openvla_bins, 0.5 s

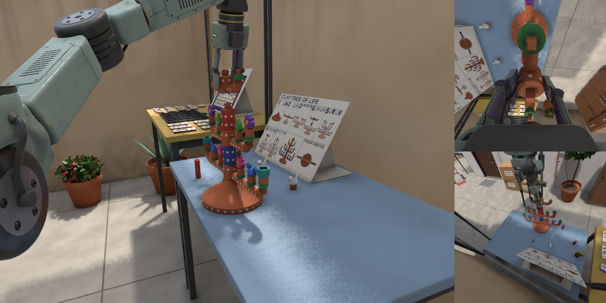R -4 -195 800, -8 85 53, -90 16 -40, 45. Base. Camera 408, -5 -96 -29

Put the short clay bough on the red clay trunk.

129 137 130 129 127 125 72 128 128 128
